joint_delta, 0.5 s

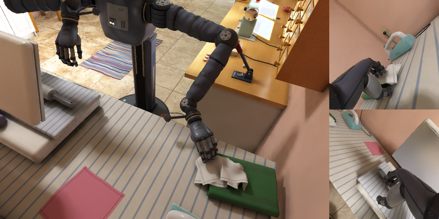R joints 96 23 -78 119 66 -90 75, 450 21 232, 0 0 -100, 94 35 0, 40, tips 15 19 124, 21 74 125, 4 75 126, -13 75 122, -28 77 109. L joints 84 82 -126 97 -19 -60 120, 515 633 35, 42 54 -73, -65 -38 -66, 44, tips 14 -17 124, 21 -76 125, 4 -77 125, -13 -77 122, -28 -79 109. Torso joints 654. Camera 956 652 723, -63 -27 -73, -44 90 4

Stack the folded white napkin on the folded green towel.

R499500499500499500500499t500500500i500500500m500500500l500500500 L477469528443512529506489t501494500i500504500m500503500r500506500l500506500 T501
